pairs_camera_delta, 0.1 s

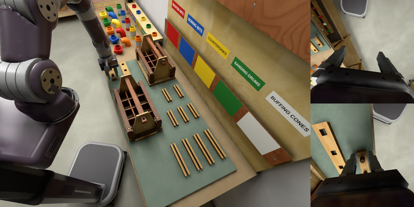R -255 -169 869, 0 55 83, -92 32 -21, 38. L -614 -286 645, 0 55 83, -99 -11 7, 94. Base. Camera 679, 0 -55 -83

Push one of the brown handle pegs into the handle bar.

R: position x=+0 y=-1 z=+0 grip=-32 | L: position x=+0 y=+0 z=+0 | base forward=+0 left=+0 turn_left=+0.0
